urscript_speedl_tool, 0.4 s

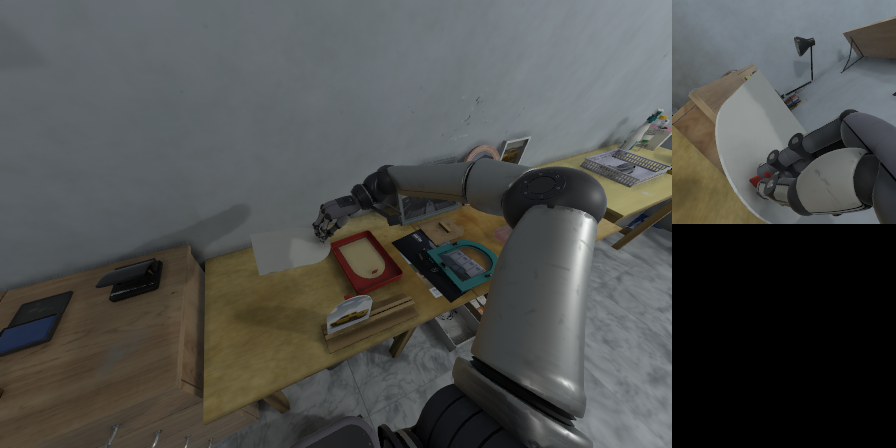R -29 400 374, -43 89 -16, -83 -46 -32, 0, tips 13 36 105, 21 45 106, 6 46 105, -8 36 47. Base. Head -22 44. Camera 683, 0 69 72, 100 0 0

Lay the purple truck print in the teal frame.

speedl(in_tool([0.000, 0.003, 0.001, 0.00, 0.00, 0.00]), a=5)
rq_move(255)
set_thumb([0.000, 0.000, 0.000])
set_index([0.000, 0.000, 0.000])
set_middle([0.000, 0.000, 0.000])
set_ring([0.000, 0.000, 0.000])
set_base([0.002, -0.074, 0.000])
set_head([0.00, 0.00])
